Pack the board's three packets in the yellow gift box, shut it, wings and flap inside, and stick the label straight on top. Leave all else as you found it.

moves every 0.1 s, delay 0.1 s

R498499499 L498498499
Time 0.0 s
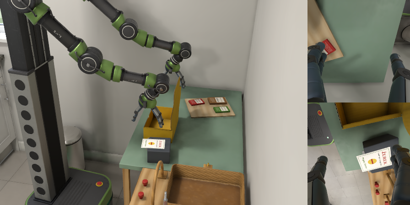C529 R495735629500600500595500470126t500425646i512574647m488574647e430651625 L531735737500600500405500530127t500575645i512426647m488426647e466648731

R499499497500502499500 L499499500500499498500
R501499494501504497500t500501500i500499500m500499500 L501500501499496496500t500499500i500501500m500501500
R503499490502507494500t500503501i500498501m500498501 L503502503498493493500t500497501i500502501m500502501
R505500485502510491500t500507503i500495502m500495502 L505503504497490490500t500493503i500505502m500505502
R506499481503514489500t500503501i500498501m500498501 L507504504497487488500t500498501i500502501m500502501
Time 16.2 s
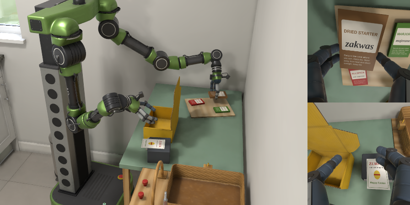C529 R502720620584554508503510401070t500456645i512543647m488543647e404744642 L600757747500600500506500400070t500543645i512456647m488456647e512705756

hold
hold
L489497497500500499500
L479495495500501498500
L465494491500502496500
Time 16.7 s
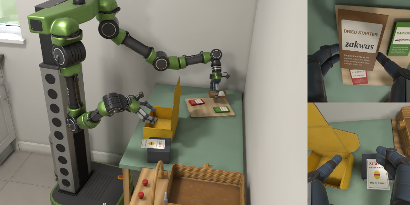C529 R502720620584554508503510401070t500456645i512543647m488543647e404744642 L596756746501600500506500400070t500543645i512456647m488456647e510708756

L453492488499503494500
L441490485499504493500
L433489483499504492500
L428488482499504492500
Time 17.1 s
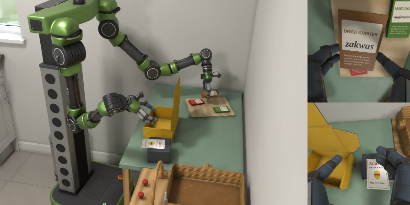C529 R502720620584554508503510401070t500456645i512543647m488543647e404744642 L582753741509600500502499400070t500543645i512456647m488456647e494724753

L426488481499504491500
L425488481498505491500
L425488481499505491500
L425488481499505492500
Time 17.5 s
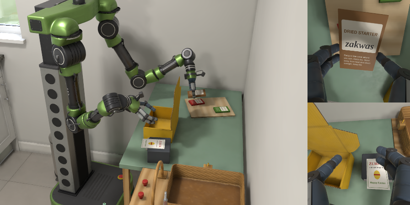C529 R502720620584554508503510401070t500456645i512543647m488543647e404744642 L558750735519598498497498400070t500543645i512456647m488456647e473737751

L425488481499505492500
L425488480498505492500
L427488478498505492500
L431489471499505495500
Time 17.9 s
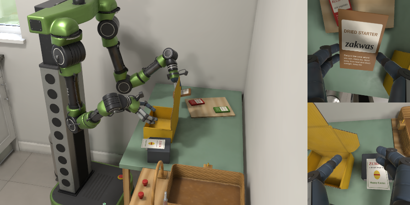C529 R502720620584554508503510401070t500456645i512543647m488543647e404744642 L535746728529596496492498400070t500543645i512456647m488456647e450743749

L436491463500505498500
L446493451501505502500
L457496442501504506500
L470498434502504510500
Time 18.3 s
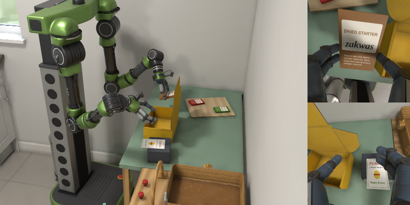C529 R502720620584554508503510401070t500456645i512543647m488543647e404744642 L516743711528596495486499401070t500543645i512456647m488456647e438744749

L480500429503504513500
L486501426503503514500
L489502426503503515500
L490502431503502514500
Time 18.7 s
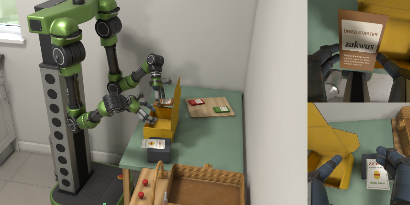C529 R502720620584554508503510401070t500456645i512543647m488543647e404744642 L511744688513599499483501401070t500543645i512456647m488456647e448743742

L492501439502502513500
L494500451502502510500
L495500462501502508500
L497500477
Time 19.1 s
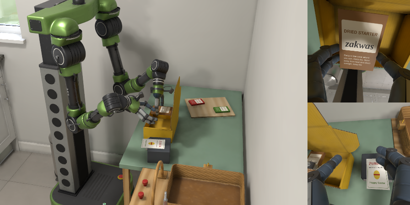C529 R502720620584554508503510401070t500456645i512543647m488543647e404744642 L510745673502600501481501402070t500543645i512456647m488456647e458740732

hold
hold
hold
L499499500
hold
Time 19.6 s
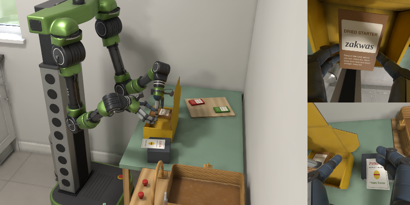C529 R502720620584554508503510401070t500456645i512543647m488543647e404744642 L509745670500600501480501402070t500543645i512456647m488456647e459740731

L499504500
L500512501
L500523501
L500533501
L499540501
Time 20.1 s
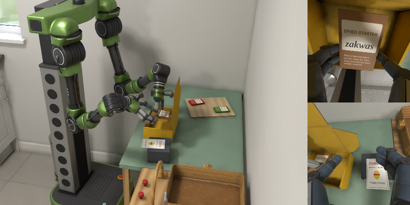C529 R502720620584554508503510401070t500456645i512543647m488543647e404744642 L509749670500600501480501402070t500543645i512456647m488456647e456741733

L499543501
L500540501
L500533500
L500526501
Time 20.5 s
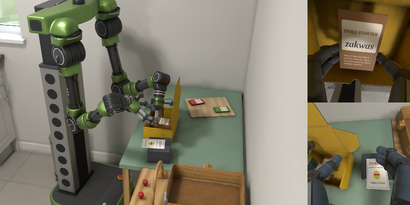C529 R502720620584554508503510401070t500456645i512543647m488543647e404744642 L509762670500600501480501402070t500543645i512456647m488456647e452742737

L499520501
L499515501t500493500i500506500m500506500
Lt500501500i500500501m500500501
Lt500501500i500498500m500498500
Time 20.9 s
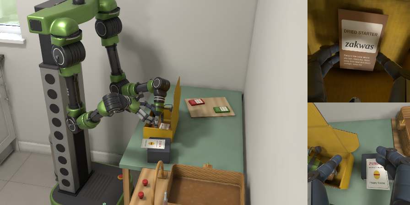C529 R502720620584554508503510401070t500456645i512543647m488543647e404744642 L510769670500600501480501402070t500543645i512456647m488456647e450743738

Lt500502500i500497500m500497500
Lt500503500i500496500m500496500
Lt500509500i500492500m500493500
Li500491500m500493500
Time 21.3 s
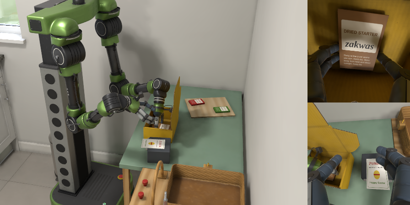C529 R502720620584554508503510401070t500456645i512543647m488543647e404744642 L510770670500600501480501402079t500548645i512452647m488451647e450743738

Li500491499m500493499
Lt500502500i500494499m500499499
L499500501i500497499
L499496501i500502500m500502500
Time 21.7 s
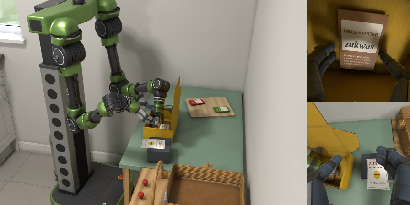C529 R502720620584554508503510401070t500456645i512543647m488543647e404744642 L510770670500600501480501402091t500553645i512444646m488447646e450743738

L499488500i500504500
L500481500
L500478500
L500481501
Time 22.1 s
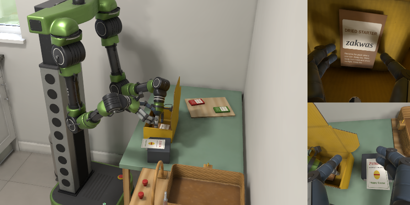C529 R502720620584554508503510401070t500456645i512543647m488543647e404744642 L510766670500600501480501402089t500553645i512447646m488448646e451742737

L499488501
hold
hold
hold
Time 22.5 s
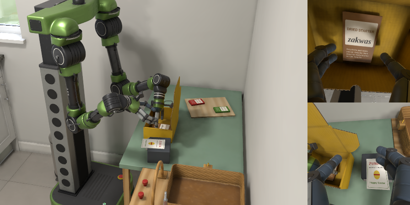C529 R502720620584554508503510401070t500456645i512543647m488543647e404744642 L510762670500600501480501402089t500553645i512447646m488448646e452742736

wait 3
L500500501
hold
hold
L499490501
L499479501
L498465501
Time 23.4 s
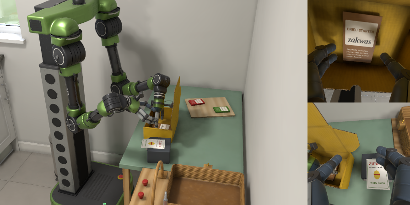C529 R502720620584554508503510401070t500456645i512543647m488543647e404744642 L510760670500600501480501402089t500553645i512448646m488448646e453742736

L497457504
L499457519499498497500
L502464538498497493500t500499500
L505477556497495489500
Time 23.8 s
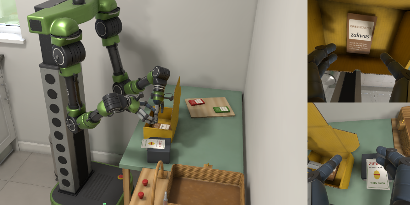C529 R502720620584554508503510401070t500456645i512543647m488543647e404744642 L509748672502600500481500402089t500553645i512448646m488448646e455741735

L507487567496495487500
L508493573496494486500
L510496574496494485500i500501500m500501500
L513498573496493486500
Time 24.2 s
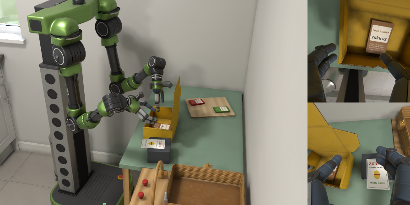C529 R502720620584554508503510401070t500456645i512543647m488543647e404744642 L512744693516599496487498401088t500553645i512448646m488448646e444744745

L518499571497492488500
L528501566498491492500
L539502560499490496500t500499500i500501500
L551505551500488502500
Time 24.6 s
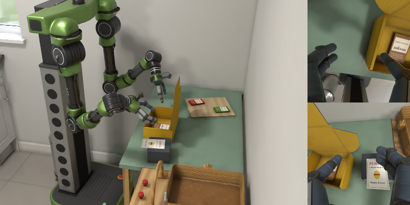C529 R502720620584554508503510401070t500456645i512543647m488543647e404744642 L520744718529596494496495400088t500553645i512448646m488449646e437744749

L560506543500487506500
L566508535501487510500
L569508529501487512500m500501500
L570508526502487513500
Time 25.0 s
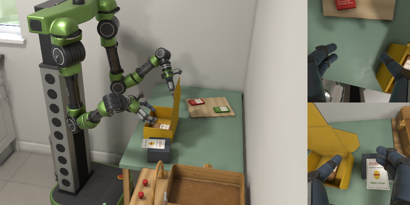C529 R502720620584554508503510401070t500456645i512543647m488543647e404744642 L537746730522598497509495401087t500552645i512449646m488449646e456742749

L568507524501487513500
L563506522501488512500
L556505519501489511500
L545504515501491509500
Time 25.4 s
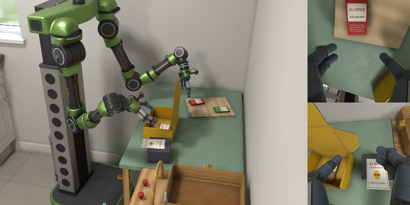C529 R502720620584554508503510401070t500456645i512543647m488543647e404744642 L560749739506600500525498403086t500552645i512449646m488449646e477735752

L534503511501493506500
L520502506
L509501503500498501500
hold
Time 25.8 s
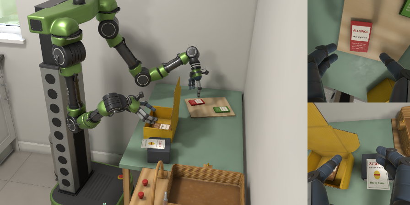C529 R502720620584554508503510401070t500456645i512543647m488543647e404744642 L569750742500600500530500405086t500552645i512449646m488449646e485731753

hold
hold
L498507500t500498500i500502500m500502500
L496516499t500499500m500501500
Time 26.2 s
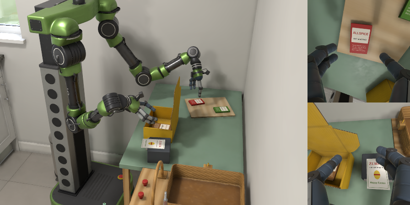C529 R502720620584554508503510401070t500456645i512543647m488543647e404744642 L569751742500600500531500405085t500551645i512450646m488450646e485731753

L493527498500501500500t500495501i500504501m500504501
L491534498t500499500i500501500m500501500
L493536498t500499500i500501500m500501500
L494534499t500497500i500503500m500503500
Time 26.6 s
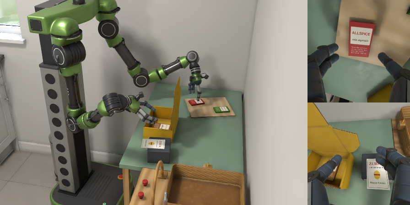C529 R502720620584554508503510401070t500456645i512543647m488543647e404744642 L567760741499600500530500405081t500549645i512452646m488452647e481733752

L497527499t500496500
L498521500t500497500
L499512500t500495500i500504500m500504500
Lt500501500i500501500m500501500
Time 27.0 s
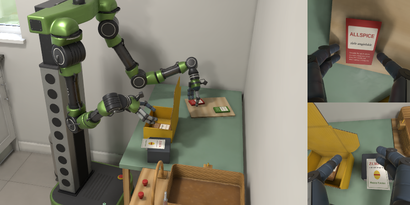C529 R502720620584554508503510401070t500456645i512543647m488543647e404744642 L566768741500600500530500405074t500545645i512454646m488454647e478735752

Lt500496500i500504500m500504500
Lt500489500i500512500m500512500
Lt500488500
Lt500488500i500512500m500512500
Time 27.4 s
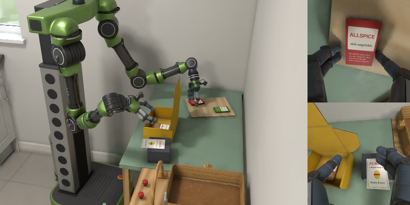C529 R502720620584554508503510401070t500456645i512543647m488543647e404744642 L567768741500600500530500405060t500538646i512462646m488461646e478734752

Lt500497500i500502500m500502500
Lt500493499i500505500m500505500
Lt500488498i500509499m500508499
Lt500486497i500510499m500510499
L499502500t500486497i500512498m500511498
L499496500
L499488500m500512498
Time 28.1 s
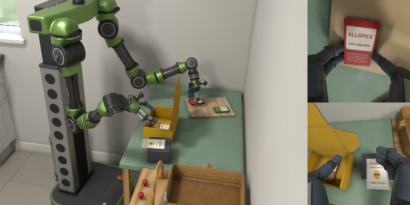C529 R502720620584554508503510401070t500456645i512543647m488543647e404744642 L566768741500600500530500405053t500534645i512465646m488464646e478735752

L499479500
L499471500
L498471500
L499475500
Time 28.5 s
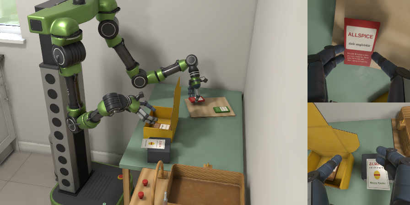C529 R502720620584554508503510401070t500456645i512543647m488543647e404744642 L566760741500600500530500405053t500534645i512465646m488464646e480734752

L499484500
hold
hold
hold
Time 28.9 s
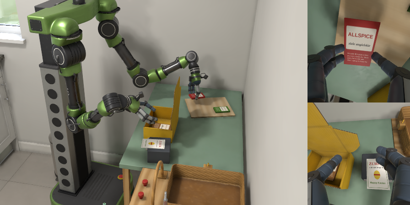C529 R502720620584554508503510401070t500456645i512543647m488543647e404744642 L567757741500600500530500405053t500534645i512465646m488464646e481733752

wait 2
L491497497500502498500
L481494494500504496500
L469491490500506494500
L459489487500508492500
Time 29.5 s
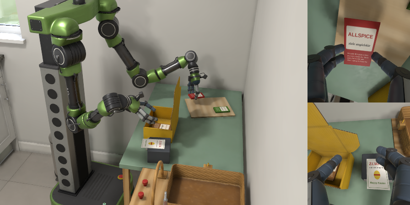C529 R502720620584554508503510401070t500456645i512543647m488543647e404744642 L562755740503600500527499404053t500534645i512465646m488464646e477735752

L449486483500510490500
L441484481500512488500
L436483479499513487500
L433482478499513487500
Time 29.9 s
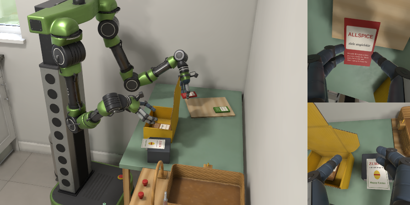C529 R502720620584554508503510401070t500456645i512543647m488543647e404744642 L548752734514599500516497401053t500534645i512465646m488464646e460741750

L433483475499513488500
L436484471500513489500
L441486463500513492500
L448488455501512496500
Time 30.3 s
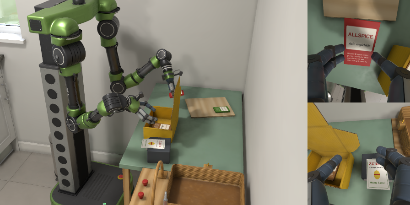C529 R502720620584554508503510401070t500456645i512543647m488543647e404744642 L528746725528596497501496400053t500534645i512465646m488464646e440744749

L458492446501511502500
L468495440502509506500
L478498434502507510500
L485500431503506513500
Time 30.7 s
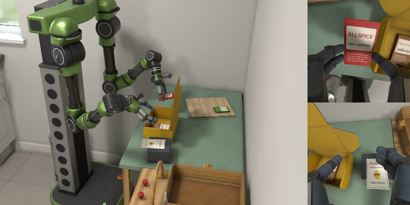C529 R502720620584554508503510401070t500456645i512543647m488543647e404744642 L515744708526596495490498401053t500534645i512465646m488464646e439744748

L489501430503505514500
L490502431504505514500
L491501437503504513500
L492501444503504512500
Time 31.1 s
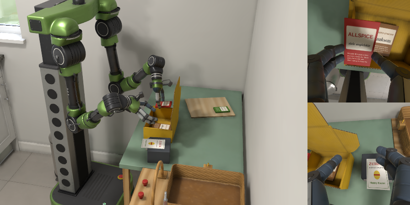C529 R502720620584554508503510401070t500456645i512543647m488543647e404744642 L511744686512599498484500401053t500534645i512465646m488464646e452742739

L494500456502503509500
L496500466501502507500
L497500480
L498500490
